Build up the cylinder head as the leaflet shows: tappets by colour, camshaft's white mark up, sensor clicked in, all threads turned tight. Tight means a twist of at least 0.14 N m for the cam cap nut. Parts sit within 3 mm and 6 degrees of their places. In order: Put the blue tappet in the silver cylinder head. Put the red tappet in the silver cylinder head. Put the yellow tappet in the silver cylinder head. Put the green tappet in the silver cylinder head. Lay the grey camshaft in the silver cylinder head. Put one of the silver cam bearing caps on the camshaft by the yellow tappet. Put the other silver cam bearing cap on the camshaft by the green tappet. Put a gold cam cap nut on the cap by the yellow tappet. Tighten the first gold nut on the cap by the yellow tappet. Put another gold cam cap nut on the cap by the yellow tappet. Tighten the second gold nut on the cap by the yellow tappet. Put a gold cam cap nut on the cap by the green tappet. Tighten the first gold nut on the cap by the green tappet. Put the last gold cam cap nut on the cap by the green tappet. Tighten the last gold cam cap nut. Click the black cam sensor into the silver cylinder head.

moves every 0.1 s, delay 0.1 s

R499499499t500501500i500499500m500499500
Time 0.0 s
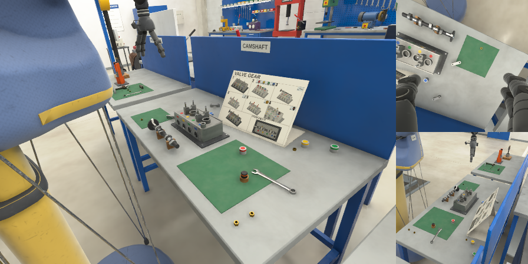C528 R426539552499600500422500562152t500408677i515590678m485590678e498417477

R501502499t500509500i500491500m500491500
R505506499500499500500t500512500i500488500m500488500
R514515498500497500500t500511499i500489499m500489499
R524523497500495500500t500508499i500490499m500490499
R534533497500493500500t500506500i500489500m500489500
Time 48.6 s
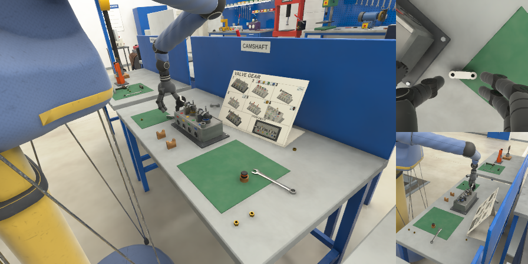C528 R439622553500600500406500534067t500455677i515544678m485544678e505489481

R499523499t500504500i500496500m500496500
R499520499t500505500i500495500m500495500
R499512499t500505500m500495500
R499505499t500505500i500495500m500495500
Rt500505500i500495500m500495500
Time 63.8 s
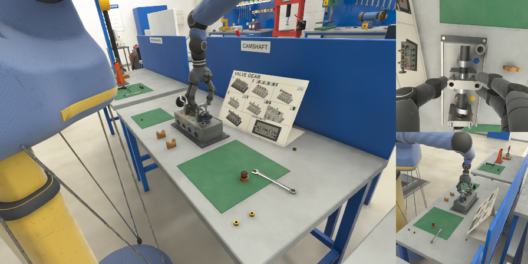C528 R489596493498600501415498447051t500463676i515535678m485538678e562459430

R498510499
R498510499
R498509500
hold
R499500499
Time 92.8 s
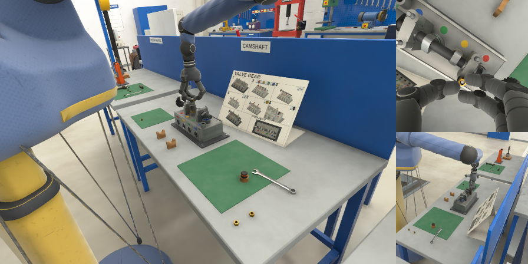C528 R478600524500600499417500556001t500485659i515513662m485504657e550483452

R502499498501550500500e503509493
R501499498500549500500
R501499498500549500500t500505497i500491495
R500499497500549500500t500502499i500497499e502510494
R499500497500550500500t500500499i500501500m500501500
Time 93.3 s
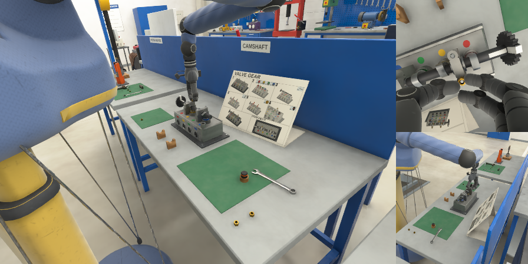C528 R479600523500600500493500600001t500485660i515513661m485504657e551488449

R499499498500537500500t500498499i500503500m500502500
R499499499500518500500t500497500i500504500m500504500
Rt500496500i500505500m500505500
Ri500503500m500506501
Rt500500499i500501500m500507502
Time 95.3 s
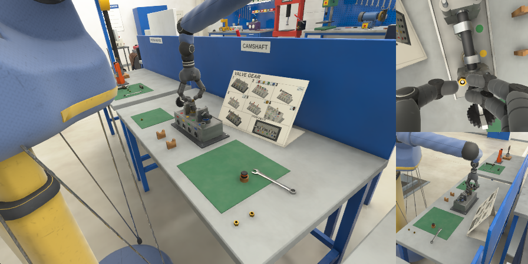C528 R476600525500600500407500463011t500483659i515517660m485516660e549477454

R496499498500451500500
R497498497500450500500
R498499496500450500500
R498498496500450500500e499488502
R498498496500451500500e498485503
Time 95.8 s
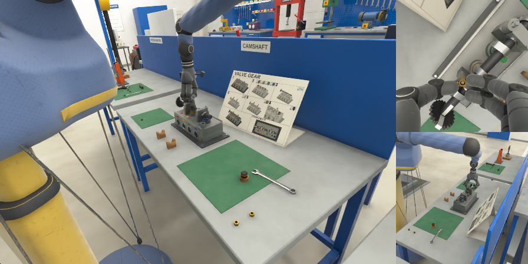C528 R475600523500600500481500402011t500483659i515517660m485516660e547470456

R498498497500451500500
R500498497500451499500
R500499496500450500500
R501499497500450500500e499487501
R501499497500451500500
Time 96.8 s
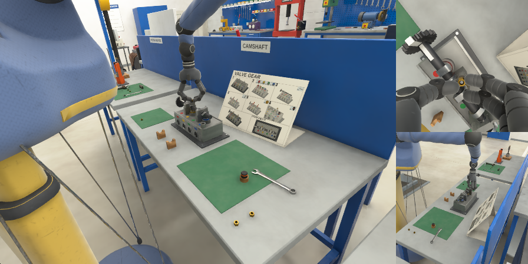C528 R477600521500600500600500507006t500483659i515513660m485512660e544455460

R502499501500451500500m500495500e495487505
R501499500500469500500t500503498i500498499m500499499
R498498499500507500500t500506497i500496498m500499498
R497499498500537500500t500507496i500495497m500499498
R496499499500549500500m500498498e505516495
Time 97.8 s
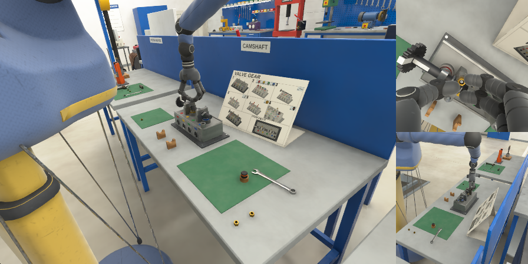C528 R476600521500600500585500447002t500485659i515513661m485506657e546459459

R497500503500550500500
R498500503500551500500
R498500503500550500500e503516497
R499500503500550500500
R499499503500550500500
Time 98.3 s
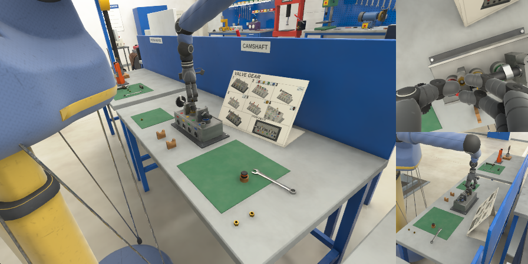C528 R475600523500600500501500400001t500485659i515513661m485505657e547468457

R500499503500550500500e501513498
R501499503500550499500
R501499503500550499500
R501499502501549500500
R502499502501549500500e504512493
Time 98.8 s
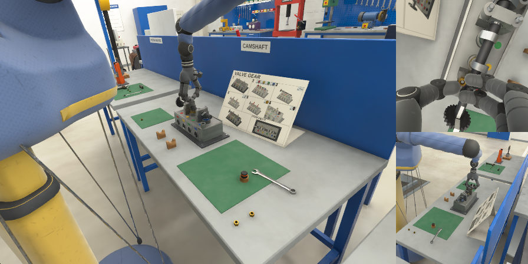C528 R476600524500600500421500438001t500486659i515514661m485505657e548475455

R502499501500550500500
R502500501500549500500
R502500501500549500500t500506497i500489495e503512494
R502499500500549499500
R502499500500549499500
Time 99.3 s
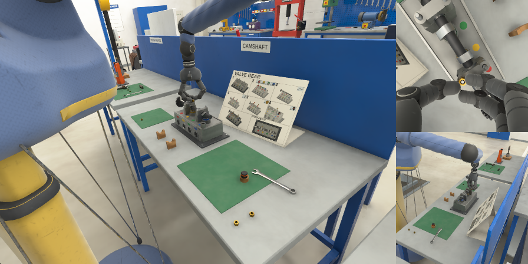C528 R477600525499600500401499515001t500486659i515514661m485505657e549480453

R502500499501550500500e503512493
R501500499501549500500
R501499498500550500500
R501499498500550500500e502511494
R500500498500549499500t500505496i500490494
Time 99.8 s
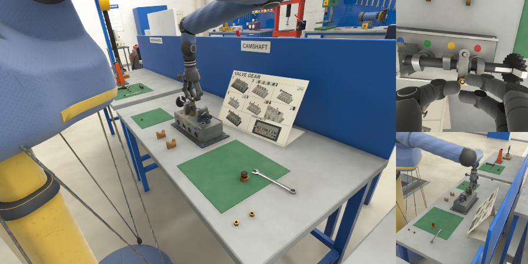C528 R479600524499600500452500588001t500486659i515513661m485505657e551486450

R500500497500549499500t500503498i500495497
R499499497500550500500t500501500i500501500e502509494
R499499497501544500500t500499500i500502500m500502500
R499499498501525500500t500497500i500504500m500503500
R498499499500508500500t500496499i500505500m500505500
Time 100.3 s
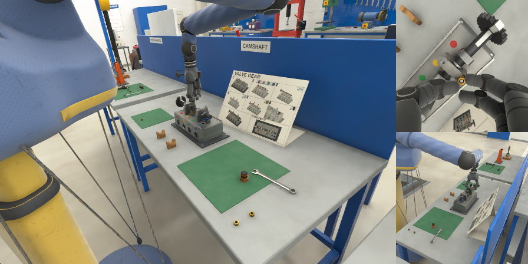C528 R479600522500600500533500594003t500484659i515514661m485506657e551490448

Rt500498500i500503500m500507501
Ri500500499m500507502
R498499500500494499500t500501500m500506502
R499499501500476499500
R499499502500459500500m500502501e500493502
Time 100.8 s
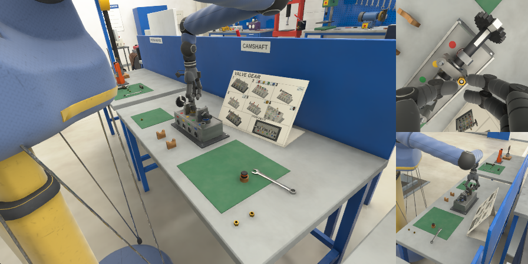C528 R479600522500600500529500596011t500482659i515517660m485515659e551491448

R499499503500451500500
R498498504500450500500
R497499503500450500500e499491504
R496499502500450500500
R496498502500451500500
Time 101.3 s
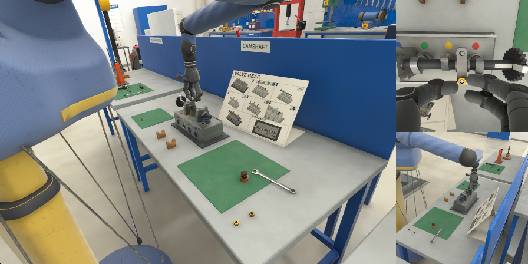C528 R479600524500600500443500582011t500482659i515517660m485516660e551486450

R496498501499451500500e498491505
R496498501500451499500e497488507
R496499500500450500500e498489505
R495499499500450500500e499491503
R496498499500451500500e498491504
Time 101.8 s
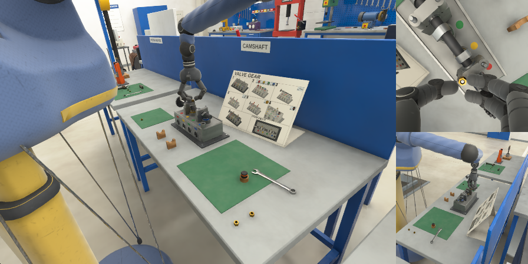C528 R477600525500600500400500497011t500482659i515517660m485516660e549479453

R495498499500450500500e498491504
R496499498500450500500e498489504
R496499498500450500500
R497498497500451500500
R497498496500451500500
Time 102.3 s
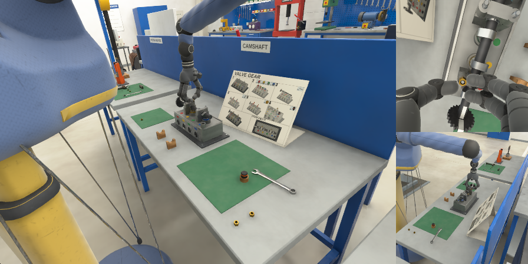C528 R475600524500600500434500425011t500482659i515517660m485516660e548474456

R498499496500450500500e499488504
R498498497500451500500e498486504
R498498497500451500500
R499498497500451499500
R500499496500451500500
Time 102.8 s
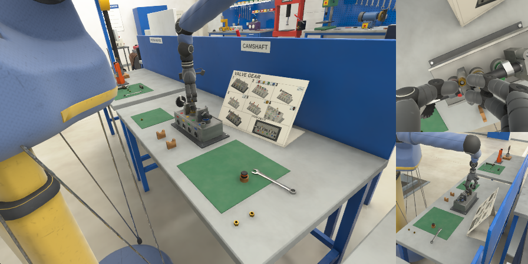C528 R475600522500600500529500404011t500482659i515517660m485516660e547466457

R500499497500451500500e498488502
R501498497500450500500
R501498498500451500500
R502499498500451500500t500503500i500497500m500498500e497487502
R502499499500450500500t500505500i500495500m500495500
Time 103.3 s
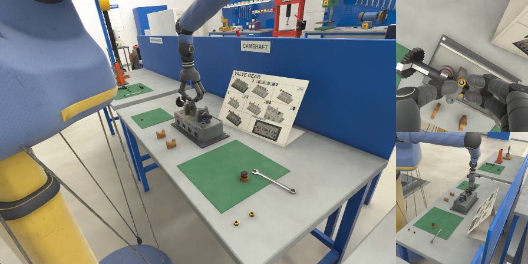C528 R476600521500600500589500455011t500483659i515517660m485516660e546461458

R502498499500451500500t500501500i500495500
R503498499499451500500t500499499i500495500m500495500
R503499499499451499500i500499500m500495500e494485506
R502499501500457500500t500504497i500497498m500498499
R499499500500491500500t500512494i500492495m500494496
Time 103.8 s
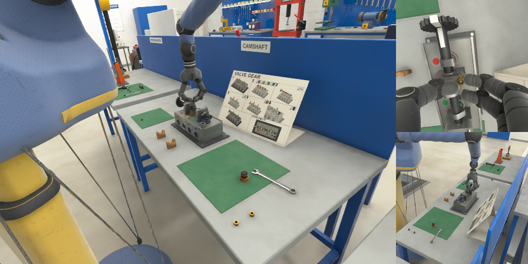C528 R478600521500600500590500543004t500483658i515512660m485509660e543452461

R497499498500527500500t500519489i500486491m500489492
R496499498500546500500t500521487i500483490m500488492e506515495
R497499499501550500500t500521486i500480489m500491495e505515495
R497499500500551499500t500521486i500479488m500494498
R497499501500550500500i500478488
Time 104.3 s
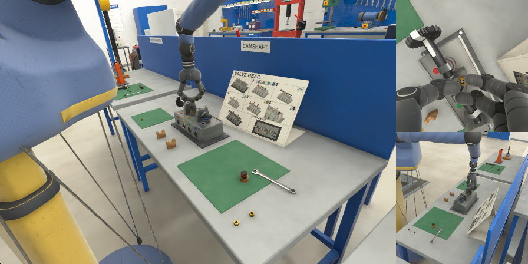C528 R476600521500600500598500481000t500486659i515513661m485499654e545457459

R497500501500550500500t500522485i500477487m500494497
R498500502500550500500e504516496
R498500502500550500500
R498500502500550499500
R499500503500551499500
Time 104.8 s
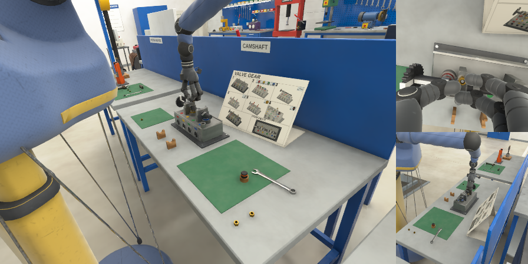C528 R475599522500600500554500416000t500486660i515514662m485498655e546463458

R499500503500551500500e503515497
R500500502501552500500
R500500502501552500500t500522484i500475486m500493496
R501500502500552500500e503515495
R501501502500552500500
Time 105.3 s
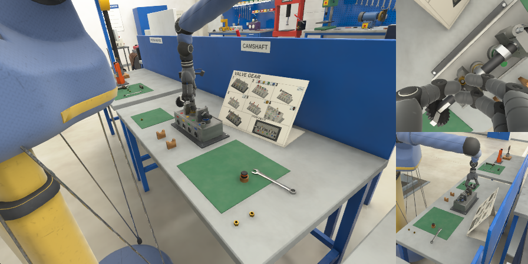C528 R475599524500600500457500410000t500487660i515514662m485498655e548472456

R501501502500552500500
R502501501501552500500e504514493
R502501501501552500500
R502501500500551499500
R502501500500551500500
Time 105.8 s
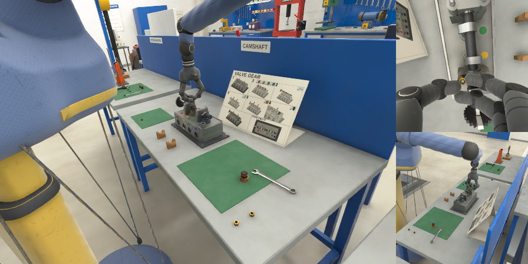C528 R476599525500600500404500472000t500487660i515514662m485498656e549477454

R502501500500552500500e503511494
R502501499500552500500
R502501499500552499500
R501500498500552499500
R501500498501550499500e502512494
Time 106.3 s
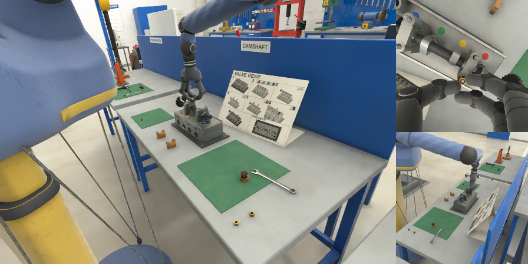C528 R478599524500600500427500568000t500487660i515514662m485498656e550484451

R500501498501549500500
R500500498500550500500
R500500498500550500500e501511495
R499501498500550499500
R499500498500550499500e501509496
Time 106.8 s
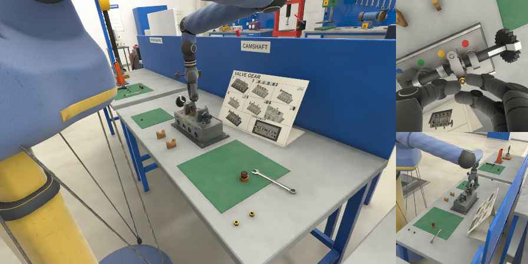C528 R479599523500600500507500600000t500487660i515514662m485498655e551489448

R498500498500545500500
R499500499500527500500
R499500500500511500500
hold
hold
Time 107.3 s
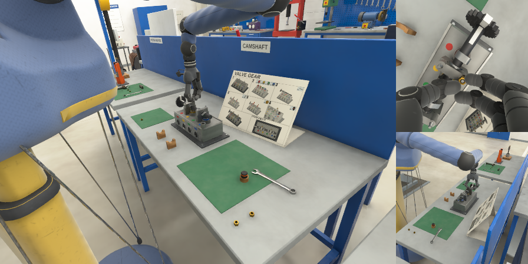C528 R479599522500600500548500588000t500487660i515514663m485498656e551492447

Rt500517489i500481490m500495497
Rt500505497i500494498m500498499
Rt500499500i500501500m500501500
Rt500498500i500503500m500502500
Rt500496500i500504500m500504500
R499500500t500496500i500505500m500506501
Rt500494499i500504499m500514503
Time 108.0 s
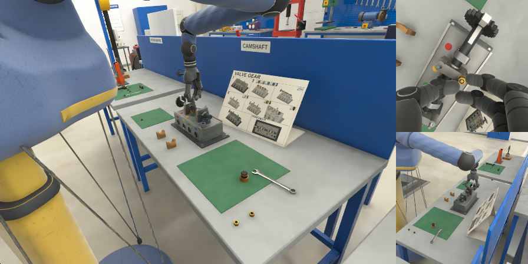C528 R479600522500600500548500588001t500484660i515516663m485500656e551492447

Rt500498498i500501498m500513503
Ri500499498m500510502
Rt500502499m500505501
R499499500500495500500m500503501
R499499501500478500500
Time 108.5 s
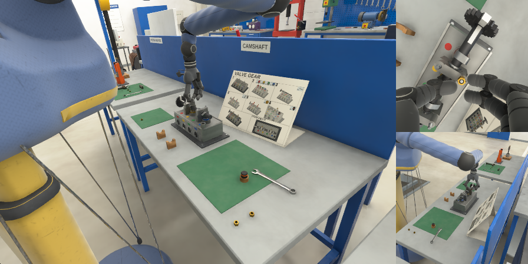C528 R479600522500600500548500588013t500481659i515518661m485515659e551492447

R499499502500461500500e500493502
R499498503500453500500
R498498503500452499500
R498499502500462499500e499492504
R498499501500481500500
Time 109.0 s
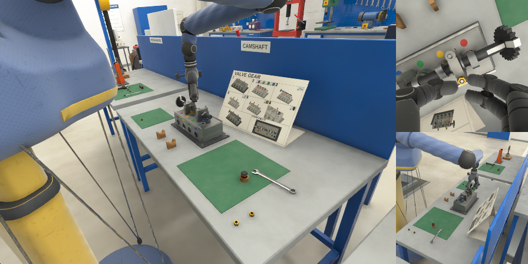C528 R479600523500600500484500599012t500482659i515518660m485517660e551489449

hold
hold
hold
R497498500500497500500e500497501
R496498500500495500500t500504500i500495499m500496500e499491504
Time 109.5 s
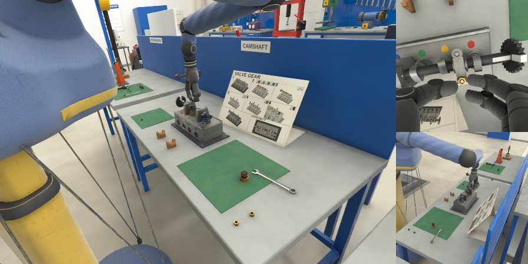C528 R479600524500600500468500595012t500482659i515518660m485517660e551487449

R497498500500496500500t500505500
R498499500i500495500m500495500
Rt500499499i500495500m500495500
Ri500500501m500495500
Rt500499499i500501500m500495500
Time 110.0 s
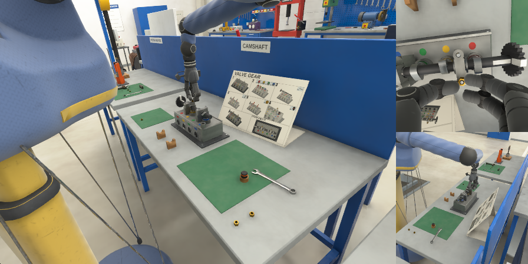C528 R478600524500600500463500593005t500484659i515512660m485511660e550484451

Rt500508496i500494497m500496497
Rt500515492i500488493m500492494
Rt500521486i500483490m500488491
hold
R498499501500501500500t500522485i500480488m500493497
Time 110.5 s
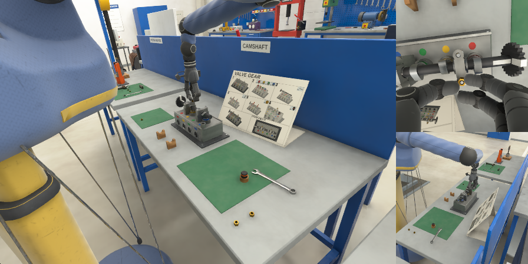C528 R478600524500600500463500593000t500485659i515513660m485501654e550484450

R498499501500505500500i500479488e499492503
R498499500500510499500e499483505
R498499500500512499500e500480504
R498499500500513500500e499483504
R498499500500513500500
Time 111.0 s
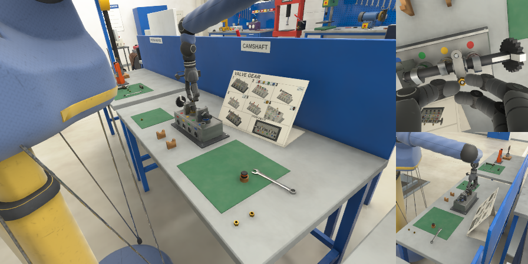C528 R478600523500600500474500596000t500485659i515513661m485498654e550479452

R498499500500514500500e500499500
R498499500501514500500
R499499501501514500500t500522485i500477487m500494497
R499499501500513500500
R499500501500513499500
